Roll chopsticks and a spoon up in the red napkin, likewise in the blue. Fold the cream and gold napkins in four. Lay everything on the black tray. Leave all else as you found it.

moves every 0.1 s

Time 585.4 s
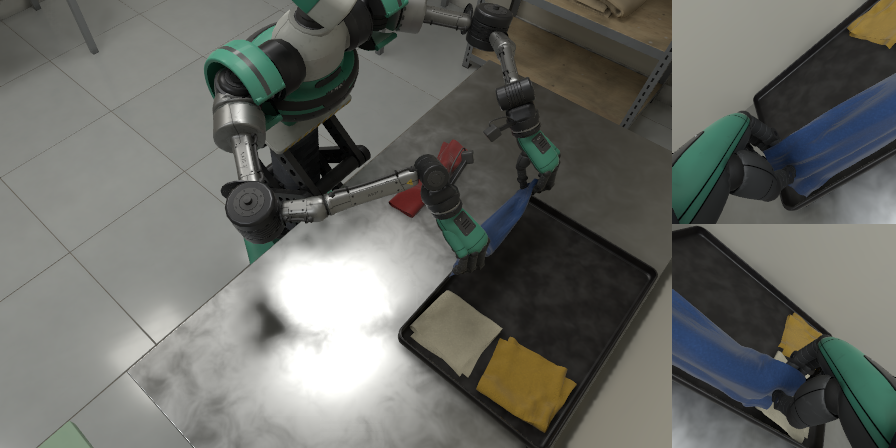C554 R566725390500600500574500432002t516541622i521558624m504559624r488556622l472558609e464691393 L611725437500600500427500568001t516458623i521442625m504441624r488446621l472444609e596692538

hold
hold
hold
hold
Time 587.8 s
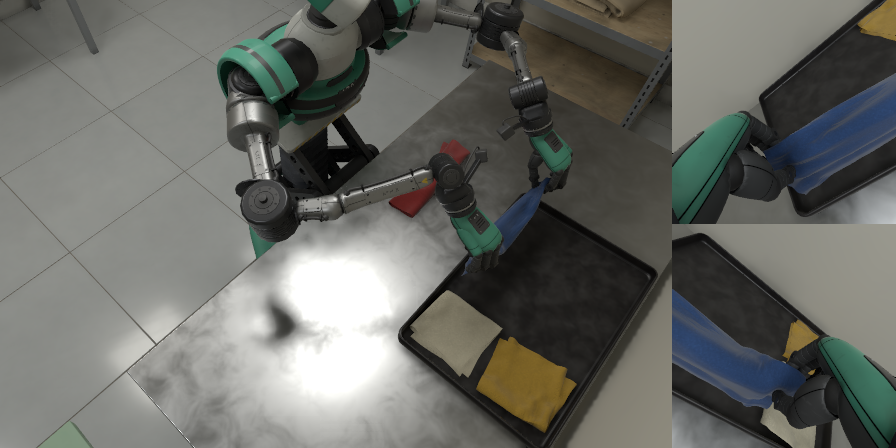C554 R572725391500600500574500432002t516541622i521558624m504559624r488556622l472558609e470691394 L617725438500600500427500568001t516458623i521442625m504441624r488446621l472444609e603692539

hold
hold
hold
hold
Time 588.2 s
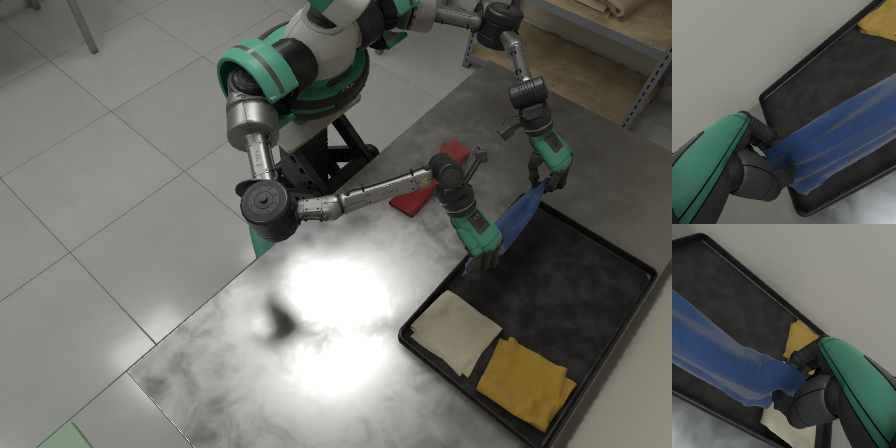C554 R572725390500600500573500432002t516541622i521558624m504559624r488556622l472558609e470691394 L617725438500600500427500568001t516458623i521442625m504441624r488446621l472444609e603692539

R510500491498500498500 L509500491498500498500
R519500482496500495500 L519500482496500496500
R522501479495500495500 L523502479495500495500
R521502481495500495500 L521502481495500495500
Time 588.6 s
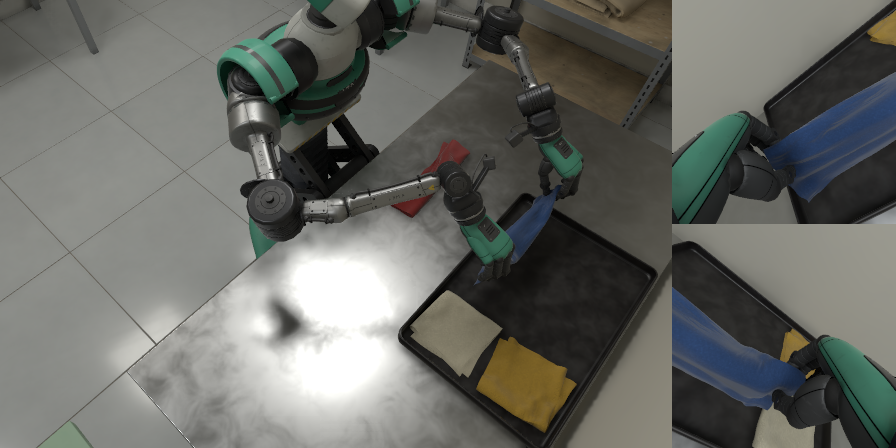C554 R579725384504600495573494432002t516541622i521558624m504559624r488556622l472558609e474692395 L624726432504600495427506568001t516458623i521442625m504441624r488446621l472444609e602693535

R519502483495500495500 L519502483495499495500
R517502485496500495500 L517501484495499495500
R515503486496500495500 L515502486496500495500
R514504487496500495500 L513503488496500496500
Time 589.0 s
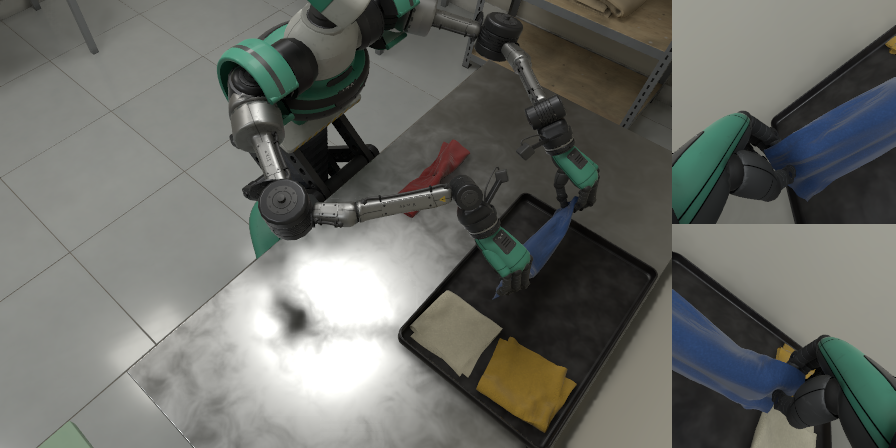C554 R587726377511599489573485433002t516541622i521558624m504559624r488556622l472558609e478693396 L632727424511599490428515567001t516458623i521442625m504441624r488446621l472444609e601694531

R512504489496500495500 L511504489496500496500
R510504491497500496500e504501501 L510505491496500496500e499501496
R507505493497500496500e502499500 L508505493496500496500
R505504494497500497500e501502501 L506505495497499497500
